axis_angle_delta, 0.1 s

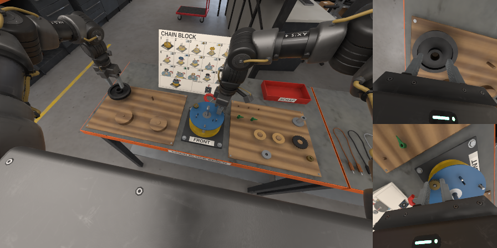R 515 -69 101, 1 0 -100, -97 25 -1, 25. L 599 507 74, -1 0 -100, -3 -100 0, 58. Base. Camera 118 14 589, 51 10 -86, 19 -98 0

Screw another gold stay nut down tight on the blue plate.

right position: -0.1 -0.1 0.0; rotation: 0.04 0.02 -1.00 8.2; gripper: 1.4
left position: 0.0 0.0 0.0
base: 0.0 0.0 0.0
